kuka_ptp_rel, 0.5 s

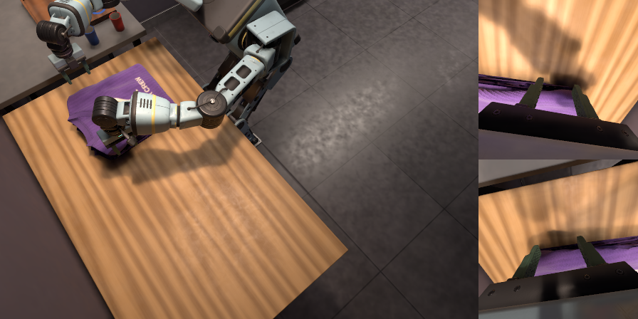R joints 122 22 -75 62 -98 101 -55, 658 -184 117, 3 1 -100, -100 -6 -3, 70. L joints 125 23 -79 58 -96 100 -57, 667 208 120, 3 0 -100, 100 -2 3, 55. Torso joints 323. Base. Camera 689 856 1114, -28 -33 -90, -79 62 1

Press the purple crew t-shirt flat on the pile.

R: PTP_REL {A1 4.75, A2 5.47, A3 -0.83, A4 13.40, A5 3.66, A6 2.01, A7 -4.13}
R: GRIP(85.5)
L: PTP_REL {A1 3.56, A2 5.68, A3 1.44, A4 14.87, A5 1.75, A6 3.57, A7 -4.24}
L: GRIP(75.3)
